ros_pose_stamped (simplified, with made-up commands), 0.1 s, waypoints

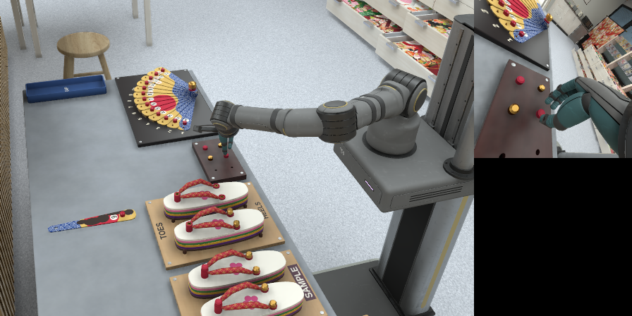R 462 -222 37, -1 -2 -100, -50 -87 2, 19, tips 12 24 105, 20 55 106, 5 55 105. Base. Camera 884 1031 984, -28 -75 -60, -95 31 5
pose: {position: {x: 0.4624, y: -0.2222, z: 0.0370}, orientation: {x: 0.967, y: -0.256, z: -0.003, w: 0.009}}
gripper: {position: 0.0188}
thumb: {thumb_x: 0.0123, thumb_y: 0.0235, thumb_z: 0.1046}
index: {index_x: 0.0205, index_y: 0.0548, index_z: 0.1055}
middle: {middle_x: 0.0054, middle_y: 0.0551, middle_z: 0.1050}
base: {forward: 0.0000, left: 0.0000, turn_left: 0.000}

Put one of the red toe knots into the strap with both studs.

pose: {position: {x: 0.4619, y: -0.2216, z: 0.0251}, orientation: {x: 0.968, y: -0.251, z: -0.005, w: 0.010}}
gripper: {position: 0.0203}
thumb: {thumb_x: 0.0120, thumb_y: 0.0235, thumb_z: 0.1047}
index: {index_x: 0.0210, index_y: 0.0550, index_z: 0.1055}
middle: {middle_x: 0.0054, middle_y: 0.0550, middle_z: 0.1050}
base: {forward: -0.0003, left: -0.0001, turn_left: 0.000}
